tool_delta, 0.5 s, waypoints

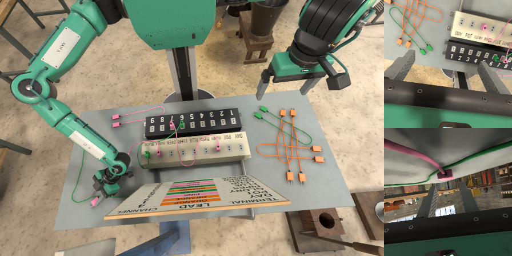R -466 782 61, -64 50 -59, 68 0 -73, 38. L 215 402 295, 0 100 0, -100 0 -9, 110. Camera 818, -6 90 44, 100 7 0

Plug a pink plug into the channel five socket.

R513500519500500500500 L500500500500500500500
